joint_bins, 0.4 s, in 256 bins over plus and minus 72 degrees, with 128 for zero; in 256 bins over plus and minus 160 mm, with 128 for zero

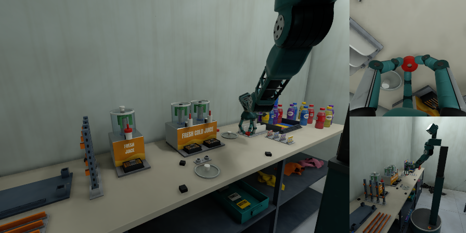R joints 38 38 54 -27 -61 -139, 495 -378 70, -2 -2 -100, -30 96 -1, 30, tips 0 -20 152, 23 13 152, -20 12 151. Torso joints 715. Base. Camera -184 528 452, 86 -45 -24, -47 -88 -4

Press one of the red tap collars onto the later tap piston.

115 129 153 123 98 125 26 128 128 128 128 128 128 128 128 128 128 128 128 128
